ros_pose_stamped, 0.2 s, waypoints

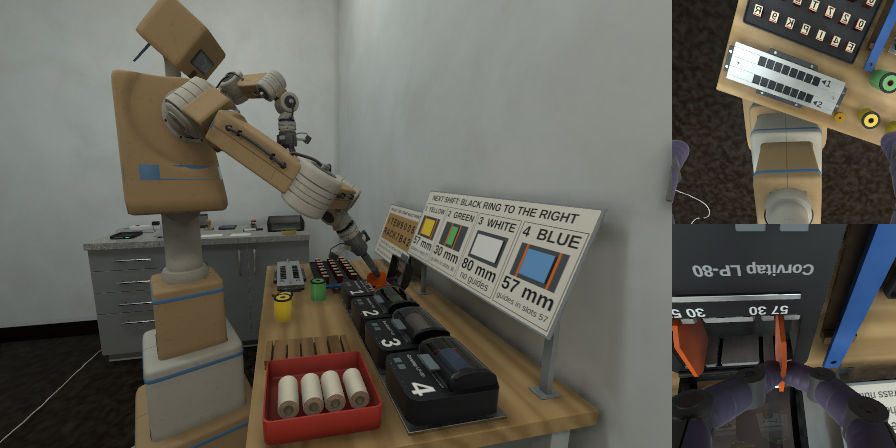R 478 -317 78, 56 -11 -82, 36 92 12, 0, tips 0 -8 144, 0 5 145. L 347 -4 363, 0 0 -100, 0 -100 0, 126, tips 0 75 146, 0 -74 147. Base. Camera -91 -974 367, 54 83 -16, 84 -55 -1
right_pose: {position: {x: 0.4775, y: -0.3173, z: 0.0775}, orientation: {x: 0.194, y: 0.935, z: 0.004, w: 0.296}}
right_gripper: {position: 0.0000}
right_thumb: {thumb_x: 0.0000, thumb_y: -0.0080, thumb_z: 0.1445}
right_index: {index_x: 0.0000, index_y: 0.0049, index_z: 0.1451}
left_pose: {position: {x: 0.3470, y: -0.0040, z: 0.3633}, orientation: {x: -1.000, y: 0.000, z: 0.001, w: 0.001}}
left_gripper: {position: 0.1261}
left_thumb: {thumb_x: 0.0000, thumb_y: 0.0746, thumb_z: 0.1460}
left_index: {index_x: 0.0000, index_y: -0.0740, index_z: 0.1466}
base: {forward: 0.0000, left: 0.0000, turn_left: 0.000}

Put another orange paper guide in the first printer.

right_pose: {position: {x: 0.4768, y: -0.3175, z: 0.0717}, orientation: {x: 0.194, y: 0.935, z: 0.005, w: 0.296}}
right_thumb: {thumb_x: 0.0000, thumb_y: 0.0163, thumb_z: 0.1298}
right_index: {index_x: 0.0000, index_y: -0.0277, index_z: 0.1218}
left_pose: {position: {x: 0.3469, y: -0.0041, z: 0.3633}, orientation: {x: -1.000, y: 0.000, z: 0.001, w: 0.001}}
base: {forward: 0.0001, left: 0.0002, turn_left: 0.000}
